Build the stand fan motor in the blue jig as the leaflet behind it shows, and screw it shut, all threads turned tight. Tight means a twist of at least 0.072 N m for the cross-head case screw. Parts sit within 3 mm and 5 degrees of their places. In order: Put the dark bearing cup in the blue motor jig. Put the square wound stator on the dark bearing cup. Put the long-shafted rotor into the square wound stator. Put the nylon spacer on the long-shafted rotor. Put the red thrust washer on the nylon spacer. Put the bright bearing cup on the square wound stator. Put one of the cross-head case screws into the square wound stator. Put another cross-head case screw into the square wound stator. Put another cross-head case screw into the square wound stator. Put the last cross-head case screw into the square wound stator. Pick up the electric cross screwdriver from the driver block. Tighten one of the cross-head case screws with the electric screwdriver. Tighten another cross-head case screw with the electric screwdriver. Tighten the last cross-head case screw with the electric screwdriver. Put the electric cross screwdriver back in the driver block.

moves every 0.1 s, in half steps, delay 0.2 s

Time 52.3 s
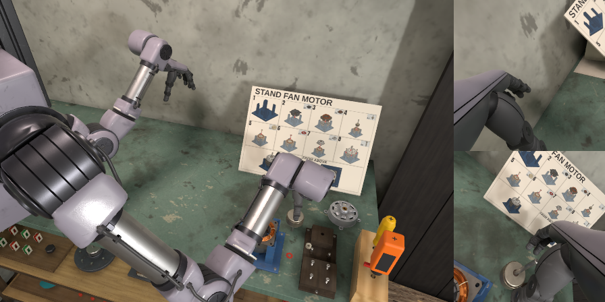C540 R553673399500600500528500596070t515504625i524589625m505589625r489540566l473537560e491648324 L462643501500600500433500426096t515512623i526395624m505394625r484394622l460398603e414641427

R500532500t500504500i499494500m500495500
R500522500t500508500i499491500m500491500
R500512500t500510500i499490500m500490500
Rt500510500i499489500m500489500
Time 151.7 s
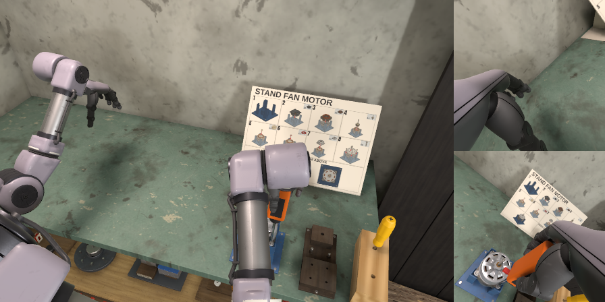C540 R531639375500600499529501596036t515521624i523572625m505572625r487572622l468567610e506623279 L408643465500600500456500410096t515512623i526395624m505394625r484394622l460398603e381641381

hold
R497518497
hold
R499518496
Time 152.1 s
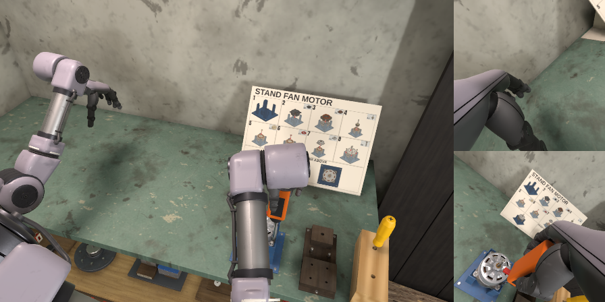C540 R531639375500600499529501596036t515521624i523572625m505572625r487572622l468567610e506624280 L408643465500600500456500410096t515512623i526395624m505394625r484394622l460398603e381641381

hold
R497518497
hold
hold
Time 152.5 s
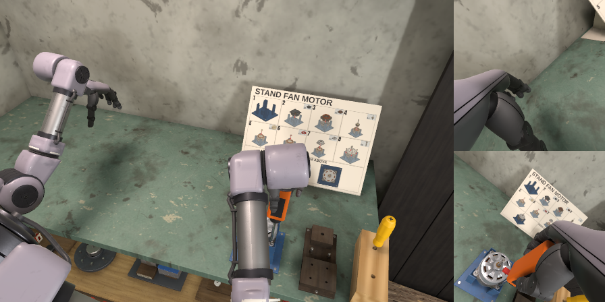C540 R531639375500600499529501596036t515521624i523572625m505572625r487572622l468567610e506624280 L408643465500600500456500410096t515512623i526395624m505394625r484394622l460398603e381641381

hold
hold
hold
R499518496
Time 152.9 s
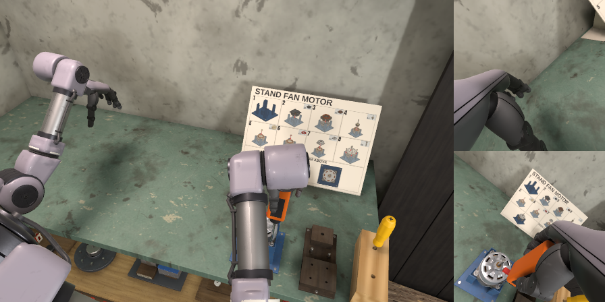C540 R531639375500600499529501596036t515521624i523572625m505572625r487572622l468567610e506624279 L408643465500600500456500410096t515512623i526395624m505394625r484394622l460398603e381641381

hold
hold
hold
R497518497
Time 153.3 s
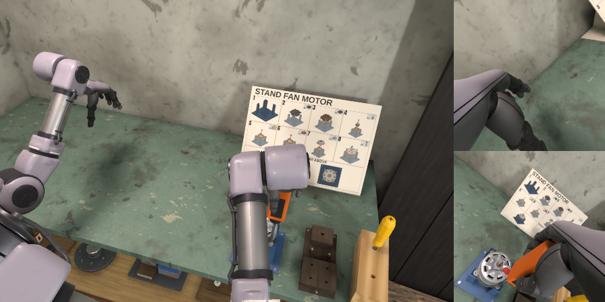C540 R531640375500600499529501596036t515521624i523572625m505572625r487572622l468567610e506624279 L408643465500600500456500410096t515512623i526395624m505394625r484394622l460398603e381641381

hold
hold
hold
hold
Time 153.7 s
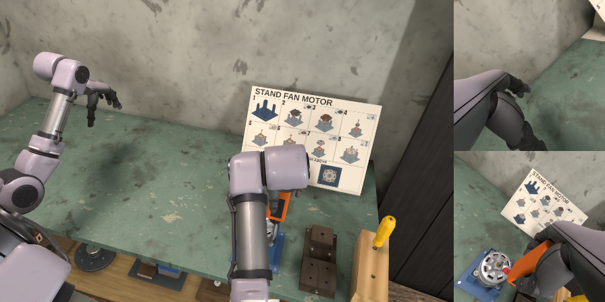C540 R531640375500600499529501596036t515521624i523572625m505572625r487572622l468567610e505625280 L408643465500600500456500410096t515512623i526395624m505394625r484394622l460398603e381641381

hold
R497516497
hold
hold
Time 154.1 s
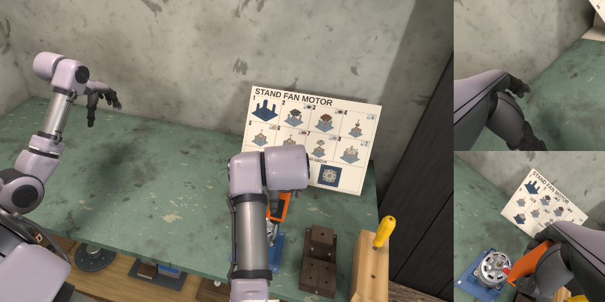C540 R531640375500600499529501596036t515521624i523572625m505572625r487572622l468567610e505625280 L408643465500600500456500410096t515512623i526395624m505394625r484394622l460398603e381641381

hold
R499518498
hold
hold
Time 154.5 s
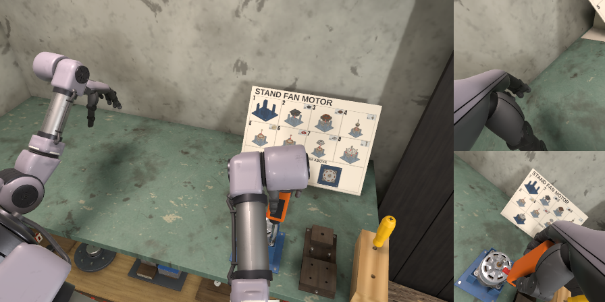C540 R531640375500600499529501596036t515521624i523572625m505572625r487572622l468567610e505625279 L408643465500600500456500410096t515512623i526395624m505394625r484394622l460398603e381641381

hold
hold
hold
hold
